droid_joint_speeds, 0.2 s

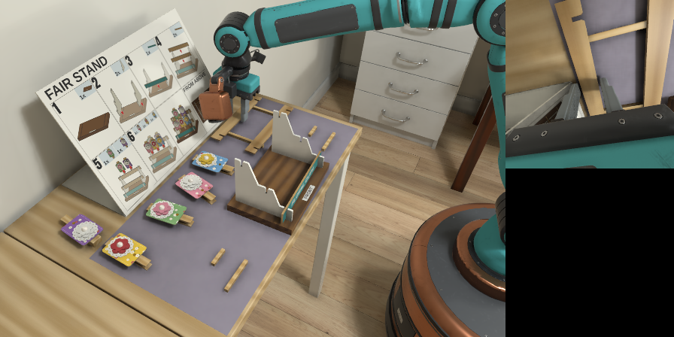R joints -27 20 88 0 71 -76, 764 358 22, 0 0 -100, -98 -22 0, 35. Base. Camera 99 1033 720, 48 -54 -69, -74 -67 0

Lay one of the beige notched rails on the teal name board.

[0.00, 0.00, 0.00, 0.00, 0.01, 0.00, 1.00, 0.000, 0.000, 0.00]
